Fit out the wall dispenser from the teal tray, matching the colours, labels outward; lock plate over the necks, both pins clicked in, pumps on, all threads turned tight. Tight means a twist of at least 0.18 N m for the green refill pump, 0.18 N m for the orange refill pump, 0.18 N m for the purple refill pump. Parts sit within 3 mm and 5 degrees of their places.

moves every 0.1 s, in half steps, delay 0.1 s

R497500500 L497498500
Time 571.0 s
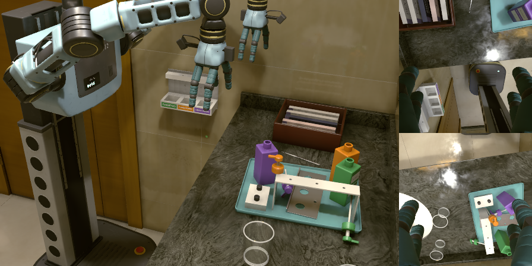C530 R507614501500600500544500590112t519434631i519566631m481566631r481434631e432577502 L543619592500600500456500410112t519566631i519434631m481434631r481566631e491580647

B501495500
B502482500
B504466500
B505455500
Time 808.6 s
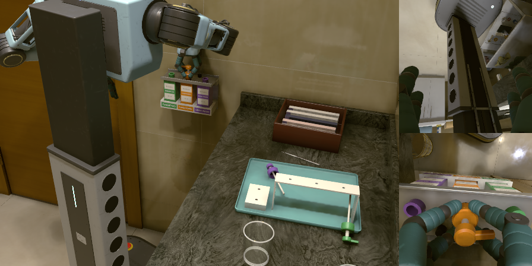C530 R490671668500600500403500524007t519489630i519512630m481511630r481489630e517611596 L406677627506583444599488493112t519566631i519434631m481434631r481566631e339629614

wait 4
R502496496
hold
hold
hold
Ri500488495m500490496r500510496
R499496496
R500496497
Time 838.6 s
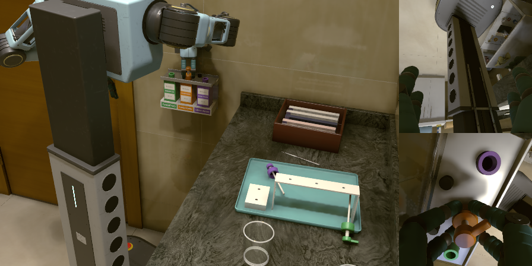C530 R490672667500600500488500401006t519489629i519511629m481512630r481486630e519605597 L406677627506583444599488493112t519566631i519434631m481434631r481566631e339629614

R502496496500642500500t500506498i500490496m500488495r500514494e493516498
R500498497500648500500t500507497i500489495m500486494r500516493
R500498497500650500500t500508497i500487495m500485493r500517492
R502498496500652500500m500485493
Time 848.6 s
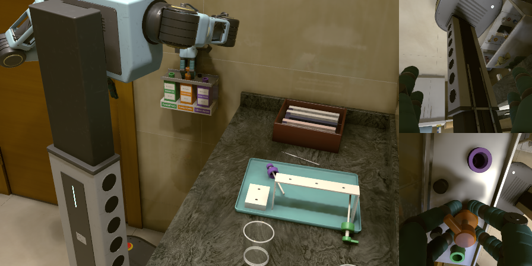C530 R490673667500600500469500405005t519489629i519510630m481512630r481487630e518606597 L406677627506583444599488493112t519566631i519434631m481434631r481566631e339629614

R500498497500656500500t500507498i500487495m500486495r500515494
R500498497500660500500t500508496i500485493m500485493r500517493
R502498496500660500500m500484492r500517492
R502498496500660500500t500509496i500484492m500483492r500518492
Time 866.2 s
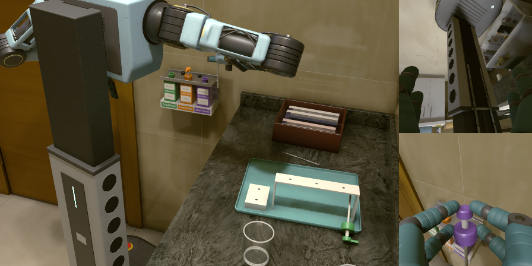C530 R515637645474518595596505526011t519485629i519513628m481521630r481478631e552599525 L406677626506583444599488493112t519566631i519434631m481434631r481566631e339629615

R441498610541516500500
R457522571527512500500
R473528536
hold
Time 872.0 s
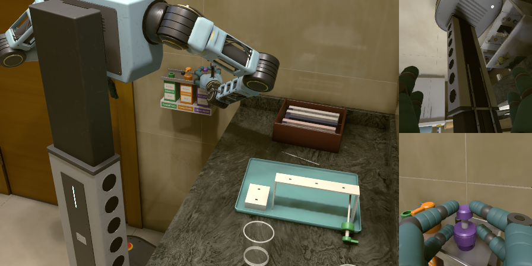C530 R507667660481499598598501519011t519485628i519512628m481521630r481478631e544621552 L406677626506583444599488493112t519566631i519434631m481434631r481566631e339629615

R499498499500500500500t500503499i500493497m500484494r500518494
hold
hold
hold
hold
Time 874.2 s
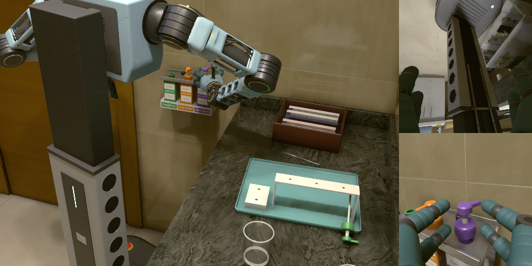C530 R508665656484498599599507516038t519473631i519527631m481527631r481472631e545621547 L406677627506583444599488493112t519566631i519434631m481434631r481566631e339629615

R488468490492548579500
R485476492484562594500e469544496
R483482497477572601500e463548513
R483490502467576602500e458548534
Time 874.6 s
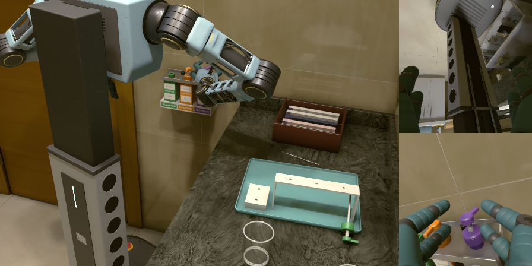C530 R507660655513503599586549487038t519473631i519527631m481527631r481472631e541626545 L406677626506583444599488493112t519566631i519434631m481434631r481566631e339629615

R481496506460576603500
R484502512453576602500
R485504516448576600500
R491506519443576597500
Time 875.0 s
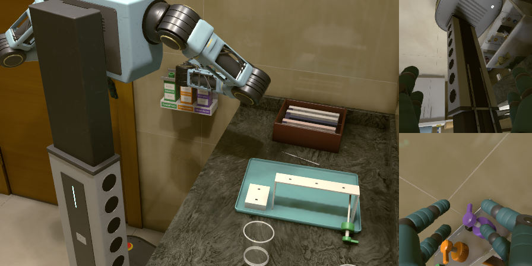C530 R506660657538534586544576451038t519473631i519527631m481527631r481473631e534633554 L406677627506583444599488493112t519566631i519434631m481434631r481566631e339629615

R494504520437576594500
R499500517433574593500
R502494514430572590500
R501490510429566588500
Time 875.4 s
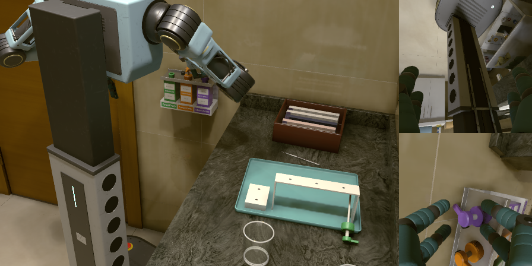C530 R507662660537581546474556421038t519473631i519527631m481527631r481473631e523635570 L406677627506583444599488493112t519566631i519434631m481434631r481566631e339629615

R501486507429558582500
R499488501440546570500
R497488500453532555500
R497492497469520534500
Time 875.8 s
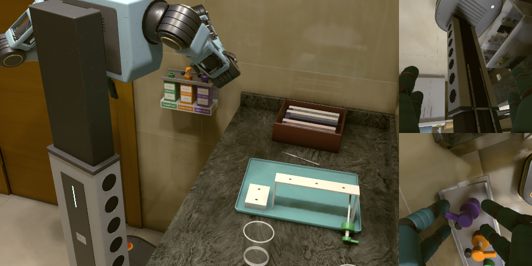C530 R507661661511599511440515422038t519473631i519527631m481527631r481473631e516629584 L406677627506583444599488493112t519566631i519434631m481434631r481566631e339629614

hold
R500496497
hold
hold
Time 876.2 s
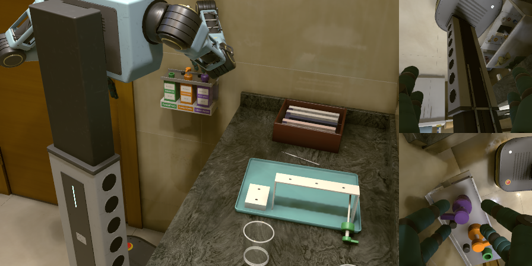C530 R506660660500600500434500425038t519473631i519527631m481527631r481473631e515626587 L406677627506583444599488493112t519566631i519434631m481434631r481566631e339629614

hold
hold
hold
R502500496
hold
R503500497
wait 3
R500504500500488500500t500505500i500495500m500495500r500505500
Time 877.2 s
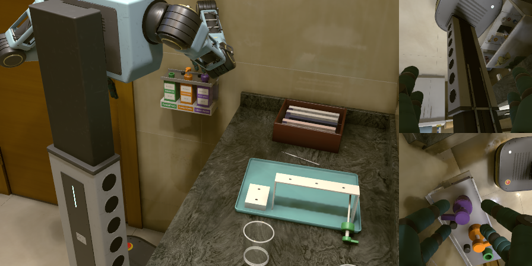C530 R506661660500600500434500425038t519473631i519527631m481527631r481473631e515626587 L406677627506583444599488493112t519566631i519434631m481434631r481566631e339629614

R501508504500478500500
R501516504500472500500
R503524506501474501500t500503499i500494499m500493498r500506499
R503530503501482501500t499500500i500499500m500499500r500501500
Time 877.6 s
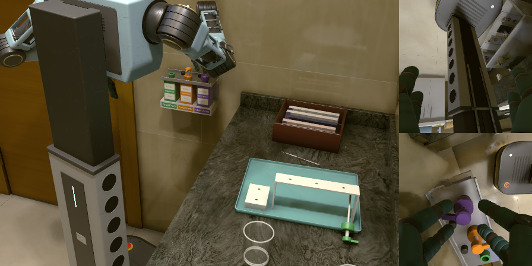C530 R506662661500600500442500419028t519478631i519522631m481523631r481477631e515626587 L406677627506583444599488493112t519566631i519434631m481434631r481566631e339629614

R501534501
R499538499
R500536497501498499500
R500526497
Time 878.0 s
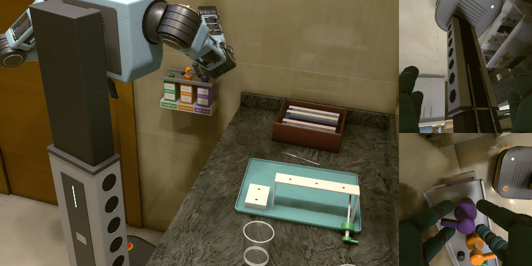C530 R506668662500600500447500415027t518478631i519521631m481521631r481478631e515627587 L406677627506583444599488493112t519566631i519434631m481434631r481566631e339629614

hold
R500506497t501500500
hold
hold
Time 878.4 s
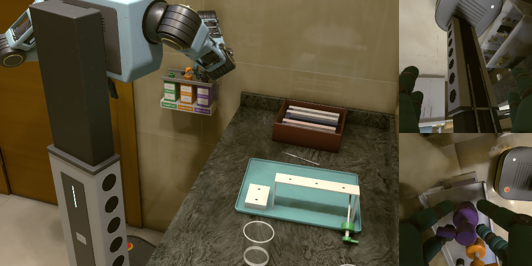C530 R506670662500600500447500415027t518478631i519521631m481522631r481478631e514627586 L406677627506583444599488493112t519566631i519434631m481434631r481566631e339629614

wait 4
R500498497
hold
hold
Rt500510500i500495500m500494500r500510500
hold
Rt500505500m500494500r500505500
Rt500503500i500495500m500494500r500504500
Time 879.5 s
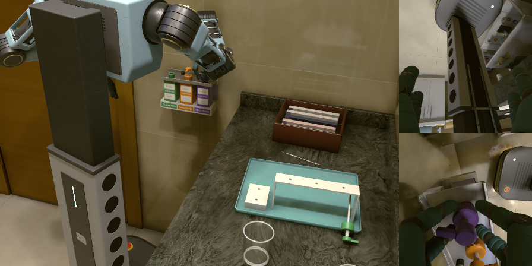C530 R506670662500600500447501415016t519486631i519518631m481517631r481485631e514627586 L406677627506583444599488493112t519566631i519434631m481434631r481566631e339629614

Rt499500500i500495500
Rt500501500i500499500m500498500r500501500
Rt500505498i500493497m500492496r500508497
Rt500510496i500487494m500485493r500515493
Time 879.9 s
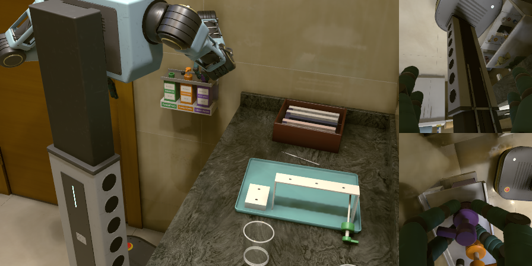C530 R506670662500600500447501415012t519486631i519515631m481514632r481486631e514627586 L406677627506583444599488493112t519566631i519434631m481434631r481566631e339629614

Rt500512494i500483492m500481491r500519491
Rm500483492r500517492
R500496497
R500494497t499509496
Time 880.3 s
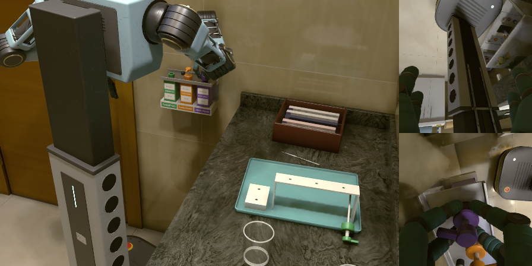C530 R506670662500600500447500415005t520491629i519512629m481511630r481490630e514627586 L406677627506583444599488493112t519566631i519434631m481434631r481566631e339629614

hold
hold
R500496497500508500500
R500498497500524500500
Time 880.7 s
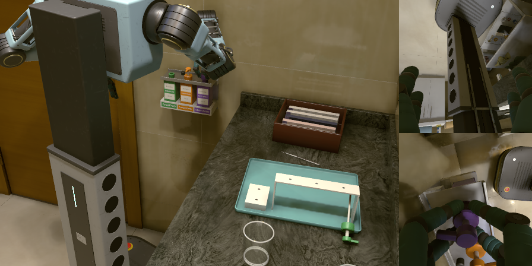C530 R506670662500600500447501415005t519491629i519512629m481511630r481490630e514627586 L406677627506583444599488493112t519566631i519434631m481434631r481566631e339629614

R500498497500550500500
R500498497500584500500e474514502
R500498497500610500500
R500500497501626501500
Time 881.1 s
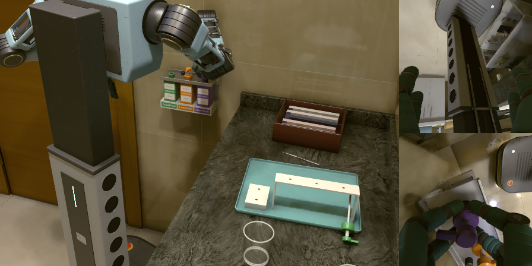C530 R506670662500600500420500439005t519491629i519512629m481511630r481490630e512629587 L406677627506583444599488493112t519566631i519434631m481434631r481566631e339629614

R500500497500632500500
R500500497500636500500
R500498497500636500500
R500498497500636500500
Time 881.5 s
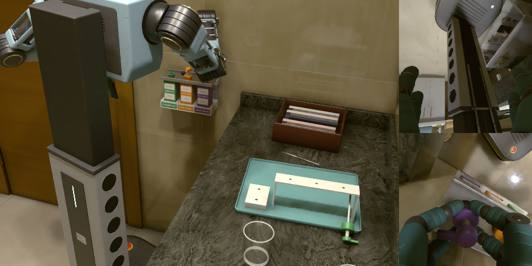C530 R506670662500600500400500497005t519491629i519512629m481511630r481490630e506631587 L406677627506583444599488493112t519566631i519434631m481434631r481566631e339629614

R500500497500636500500
R500500497500638500500e474506502
R499500496501616501500
R500498497500576500500
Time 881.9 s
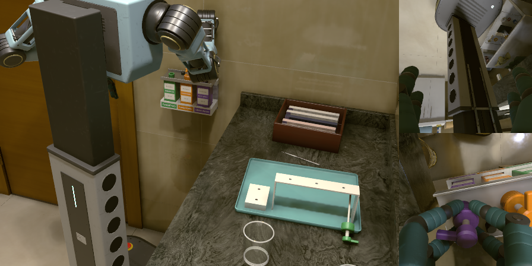C530 R506670662500600500428500570005t519491629i519512629m481511630r481490630e502632587 L406677627506583444599488493112t519566631i519434631m481434631r481566631e339629614

R500498497500540500500
hold
hold
hold
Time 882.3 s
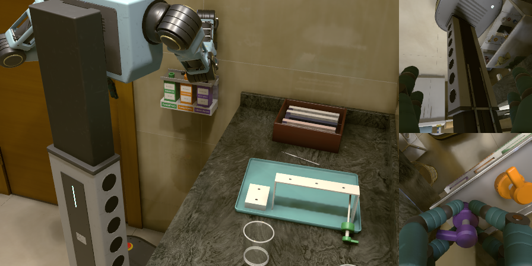C530 R506670662500600500441500581005t519491629i519511629m481511630r481490630e501632588 L406677627506583444599488493112t519566631i519434631m481434631r481566631e339629614

hold
R500502497
R500504497
R500506497
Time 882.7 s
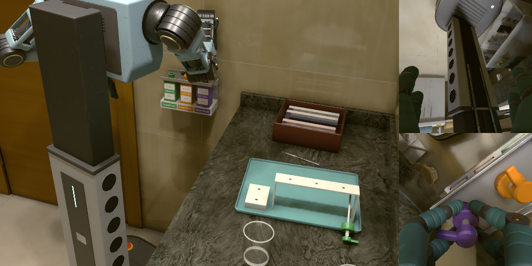C530 R506670662500600500442500581005t519491629i519512629m481511630r481490630e501632588 L406677627506583444599488493112t519566631i519434631m481434631r481566631e339629614

R502508496
hold
hold
hold
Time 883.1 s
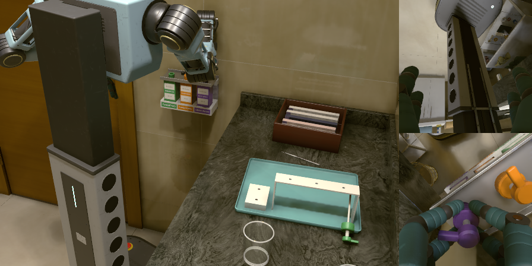C530 R506670662500600500441500581005t519491629i519512629m481511630r481491629e501632588 L406677627507583444599487493112t519566631i519434631m481434631r481566631e339629615

R500506497501504501500
R500506497501506501500
R500506497500510500500e506500497
R502506496500514500500e510498499
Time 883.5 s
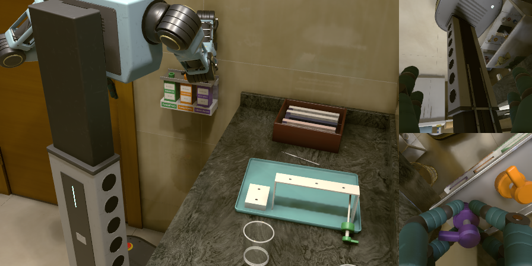C530 R506670662500600501444500583004t519491629i519512629m481511630r481491629e501633587 L406677627506583444599488493112t519566631i519434631m481434631r481566631e339629615

R503506497499516501500
R502506496499514501500
hold
hold
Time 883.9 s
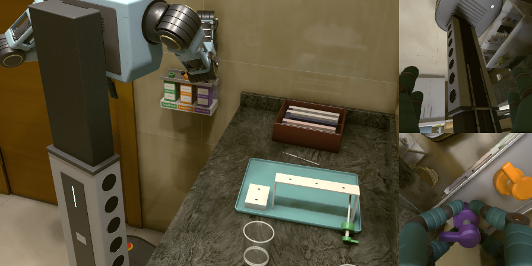C530 R506670662501600500450500586004t519491628i519512629m481511630r481491629e502632587 L406677627506583444599488493112t519566631i519434631m481434631r481566631e339629615

R500506497501502501500
hold
hold
R502504496500498500500t499507497r500513494
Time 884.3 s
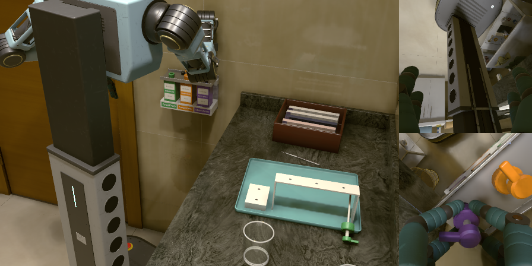C530 R506670662500600501450500587004t519491628i519512629m481511630r481491629e502632587 L406677627506583444599488493112t519566631i519434631m481434631r481566631e339629615

R502502496499496501500t499503499i500491496m500491495r500507497
R502500496499492501500t499494502i500502500m500502500r500496501
R500502494499490501500t499488502i500509501m500510501r500488502
R500502494500482500500t499488502i500510501m500511501r500487502
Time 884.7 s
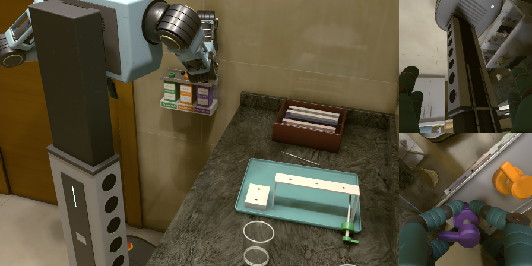C530 R506670662500600500448500586008t519489629i519513630m481512630r481490629e502632587 L406677627506583444599488493112t519566631i519434631m481434631r481566631e339629615

R499500496501470501500t500489501i500510501m500511501r500487502
R500498497501434501500t500496501i500504501m500505501r500494501
R500498497500394500500m500501500r500498500
R500498497501364499500t500501500m500499500r500501500
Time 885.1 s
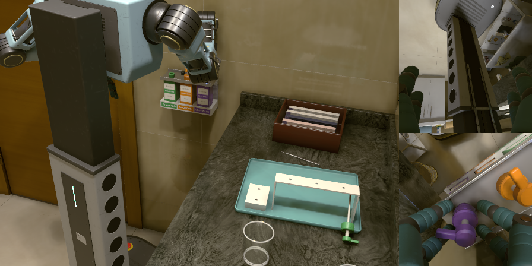C530 R506671662500600500432500573030t519477631i519522631m481523631r481477631e505632587 L406677627506583444599488493112t519566631i519434631m481434631r481566631e339629614

R502498496501350499500i500499500
R500500497500344500500t500501500
R500500497500342500500
R500500497500340500500
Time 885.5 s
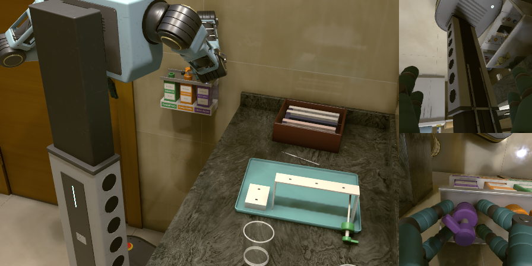C530 R506671662500600501400500503028t519478631i519522631m481522631r481478631e511629586 L406677627506583444599488493112t519566631i519434631m481434631r481566631e339629614

R502498496500340500500
R502498496500340500500
R502498496500340500500
R500500497500340500500
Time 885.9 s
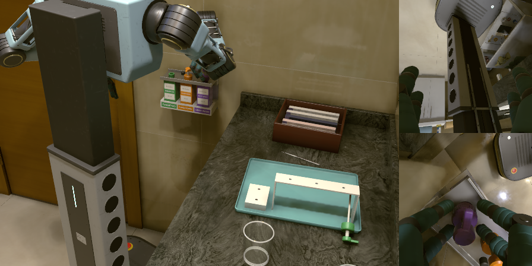C530 R506671662500600500440500420028t519478631i519522631m481522631r481478631e517626586 L406677627506583444599488493112t519566631i519434631m481434631r481566631e339629614

R501498499500348500500e544454506
R501500499500388500500
R503500497500434500500
hold
